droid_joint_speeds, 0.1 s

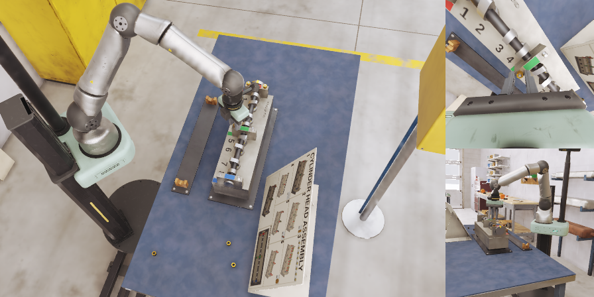R joints -4 38 -55 99 35 62 114, 464 -296 180, 0 0 -100, 7 -100 0, 21. Torso joints 575. Base. Camera 64 -971 1347, 23 46 -86, 83 -55 -7

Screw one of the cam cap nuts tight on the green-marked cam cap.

[0.32, -0.21, 0.52, -0.01, -0.40, -0.16, -1.91, 0.81, 0.000, 0.000, 0.000, 0.00]
